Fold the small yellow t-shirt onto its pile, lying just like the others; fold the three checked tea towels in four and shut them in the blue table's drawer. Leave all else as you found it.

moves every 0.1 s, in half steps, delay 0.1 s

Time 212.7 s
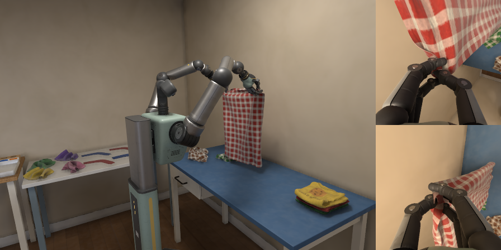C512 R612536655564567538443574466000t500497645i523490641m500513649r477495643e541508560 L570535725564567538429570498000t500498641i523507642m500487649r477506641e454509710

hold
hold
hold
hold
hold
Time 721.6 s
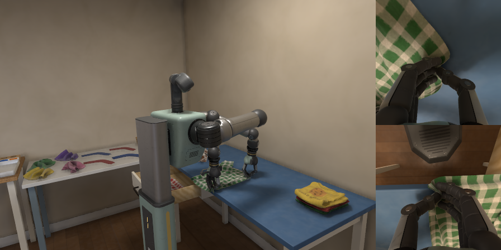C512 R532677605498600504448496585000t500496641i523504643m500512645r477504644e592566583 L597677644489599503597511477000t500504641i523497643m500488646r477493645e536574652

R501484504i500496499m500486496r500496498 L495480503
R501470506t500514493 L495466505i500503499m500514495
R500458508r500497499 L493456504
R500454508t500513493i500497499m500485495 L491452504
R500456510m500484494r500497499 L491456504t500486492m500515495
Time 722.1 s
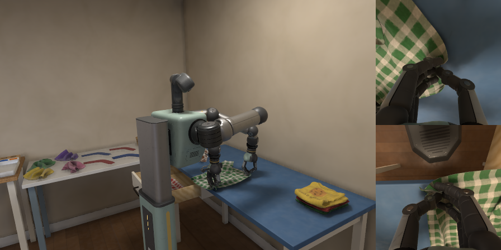C512 R533670607498600503448496585000t500499641i523500642m500514647r477501642e592559582 L596669645490599503597511477000t500503641i523500642m500487646r477495644e535568656

R500462510t500513492m500483494e498466489 L493462504t500486492
R501474506e498474491 L493474503t500486492i500501500
R499482504r500498500 L496482501r500505498
Ri500498500 L496490501t500486492m500516494
R498498500 Li500501500m500517494r500504499
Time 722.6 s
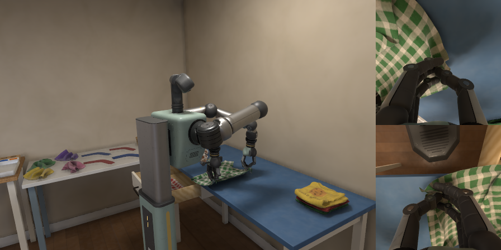C512 R533662608498600503448496585000t500499641i523499642m500514647r477499642e592553580 L595662645490599503597511477000t500501641i523501642m500486647r477498643e533563658

Ri500498499r500498499 Lr500504499
Rt500514492m500482494 Li500501500
Li500501500m500518493r500505498
Lt500488493i500501500
Rm500482493r500498499 Li500501500
Ri500498499 Lt500488493m500519492
L498500500i500501500
R496500501 L500504498r500505498
R494500501 L503512497
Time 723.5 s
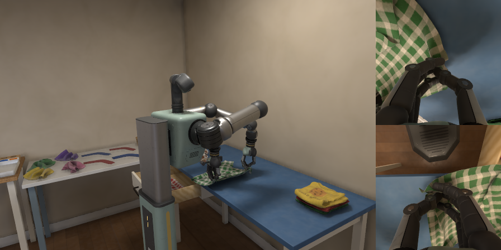C512 R533662609498600503448497585000t500499641i523498642m500513648r477499642e592553580 L595662645490599503597511477000t500499640i523503642m500486648r477499643e534564658

R489500502 L507520497t500488493
R485500503 L507526497
R485500505 L500528500499502498500t500487492m500520492
R484498507 L491528504499504496500i500501500r500507497
R484498508 L475524511499506494500
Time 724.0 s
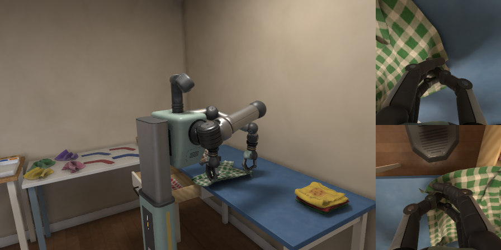C512 R531662610498600503448497585000t500499641i523498642m500513648r477499642e590554583 L596669645491600502596510475000t500498640i523504642m500485648r477497645e534569657

R485500511 L464518512499506494500
R485500513 L459514515499506494500
R487498513 L458512513499506496500m500521492
R487498511 L461508509
R489500510m500481493 L470506507498500500500t500491495i500501500
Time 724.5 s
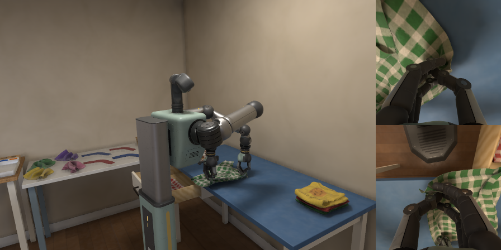C512 R527662613498600503448497585000t500499641i523498642m500514648r477498642e587554587 L586674649495600502595505470000t500495638i523504642m500487649r477504642e528567671

R492500506 L480502506
R495498503r500499500 L487500503r500501500
Lt500490494m500521491
L496500499i500501500r500502500
Rt500515491
hold
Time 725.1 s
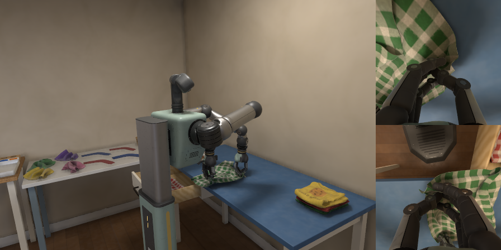C512 R526662614498600503448497585000t500499641i523498642m500514648r477497642e586555588 L584674650495600501595505470000t500494639i523506642m500486649r477506642e526567674

Lt500490494m500522491
Ri500498499r500498499 Lm500518493
Lt500496498i500497501m500517493r500496501
Lt500509503i500489504m500509496r500489504
Lt500517506i500484505m500504497r500484505
Lt500517505i500486504m500501498r500486504
Rr500499500
hold
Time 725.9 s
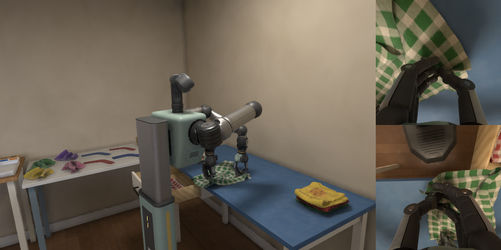C512 R526662614498600503448497585000t500499641i523498642m500514648r477496641e586555588 L584674650495600501595505470003t500510644i523490646m500489647r477490646e526567674

hold
Lt500502500i500498500m500499500r500499500
Ri500497499m500480492 Lt500504500i500496500m500497500r500497500
Li500497500r500497500
hold
Li500499500
Lt500504500i500496500m500496500r500496500
Lt500503500
Li500497500
Li500499500
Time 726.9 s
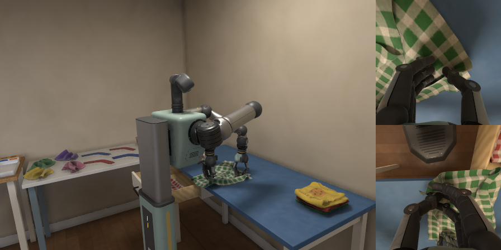C512 R526662614498600503448497585000t500499641i523497642m500514648r477496642e586555588 L584674650495600501595505470017t500518645i523483647m500483647r477483647e526567674

Lt500504500i500497500m500496500r500496500
Li500497500r500497500
hold
Lm500499500
hold
Lt500502500i500498500m500499500r500498500
Lt500503500i500497500m500497500r500496500
L499496498t500503500i500497500
Lr500498500
L498498500
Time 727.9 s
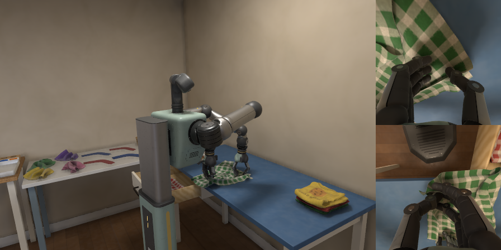C512 R526662614498600503448497585000t500499641i523497642m500514648r477496642e586555588 L584674649495600501595505470029t500524645i523477647m500477647r477477647e526567674

Lt500504500i500496500m500496500r500497500
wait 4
Lt500501500i500499500m500499500r500498500
Lt500503500i500497500m500497500r500496500
Lr500497500
hold
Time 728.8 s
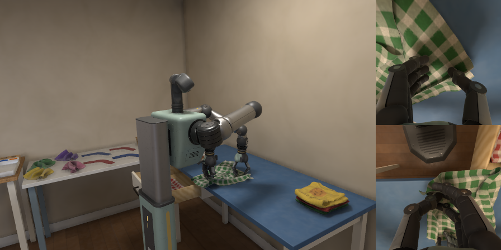C512 R526662614498600503448497585000t500499641i523497642m500514648r477496642e586555588 L584674650495600501595505470042t500531645i523471647m500471647r477471647e526567674

hold
hold
Lt500501500i500499500m500499500r500499500
Lt500504500i500497500m500497500r500496500
hold
Lt500503500
Lr500499500
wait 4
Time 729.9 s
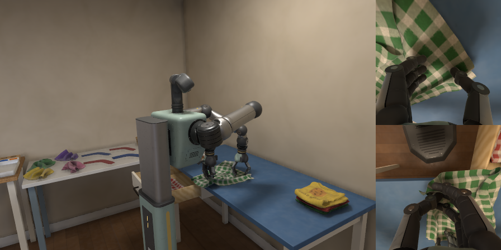C512 R526662614498600503448497585000t500499641i523497642m500514648r477496642e586555588 L584674650495600501595505470049t500534645i523468647m500468647r477467647e526567674

hold
hold
hold
hold
hold
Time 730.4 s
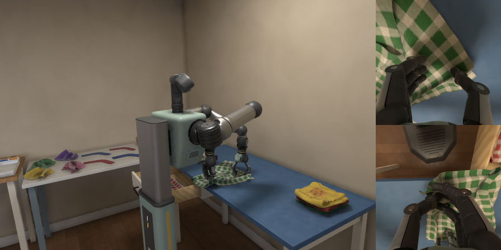C512 R526662614498600503448497585000t500499641i523497642m500514648r477496642e586555588 L584674650495600501595505470049t500534645i523468647m500468647r477467647e526567674

hold
hold
L499492498500504500500
L501484496500506500500t500499500r500501500
L503474495500512500500
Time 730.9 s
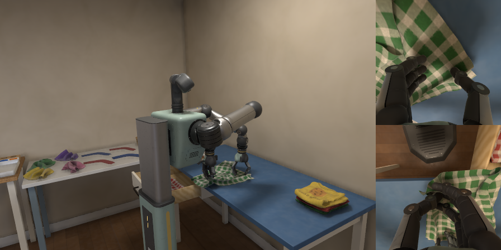C512 R526662614498600503448497585000t500499641i523497642m500514648r477496642e586555588 L584673649495600502595505468049t500534645i523468647m500468647r477467647e526566674

L505470495500518500500i500501500m500501500
L510478492500526500500r500501500
L515492489500530500500
L520498486500532498500t500499500m500501500r500501500
L522498487500532498500t500498500i500501500m500501500r500502500
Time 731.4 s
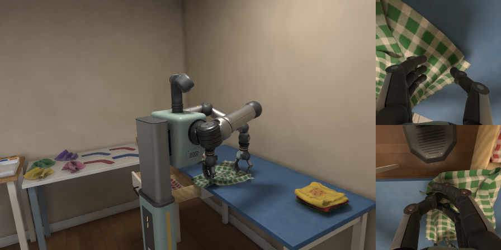C512 R526662614498600503448497585000t500499641i523497642m500514648r477496642e586555588 L588669647496600503584505446047t500534645i523468647m500468647r477468647e528563669

L522498485498534500500t500496499i500502499m500502499
L522498485498534500500t500499500i500502500m500502500
L520498486500532498500t500497500i500502500m500502500r500502500
L515500487500532498500t500499500m500501500
L511508490499530498500r500501500
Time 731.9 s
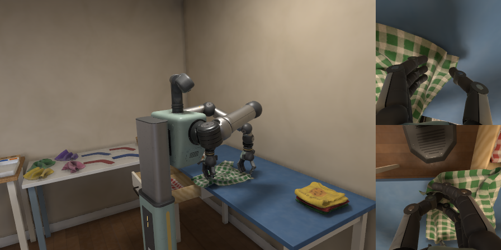C512 R526662614498600503448497585000t500499641i523497642m500514648r477496642e586555588 L594669643497600503561504421042t500531645i523471647m500471647r477471647e532562662

L506518491498526500500e506520491
L501530496500518500500e508536494
L500536498500512500500e507538497
L500528498e505530497
L498516500500502500500e502526499
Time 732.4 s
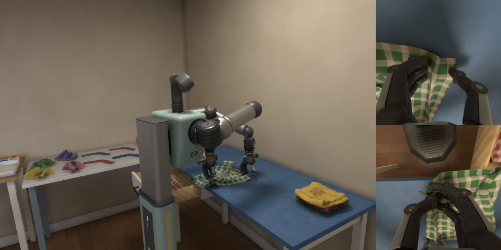C512 R526663614498600503448497585000t500499641i523497642m500514648r477496642e586555588 L595676642498600502551503414041t500530644i523471647m500471646r477471647e533569661

L496506501t500501501
L496506501502500500500t500502501
Lt500502501
Lt500503501
Lt500500501i500502500m500501500r500502500
Lt500499501
Lt500494499i500504499m500504499r500504499
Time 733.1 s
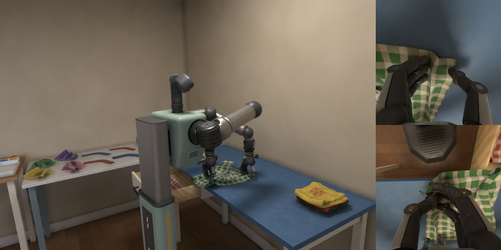C512 R526662614498600503448497585000t500499641i523497642m500514648r477496642e586555588 L595676642499600502550503414040t500529644i523472647m500471646r477472647e533570661

Lt500489498i500506499m500506499r500507499
Lt500488497i500507499m500507499
Lt500487497i500507499m500507499r500507499
Lt500493499r500505499
Lt500498501m500503500
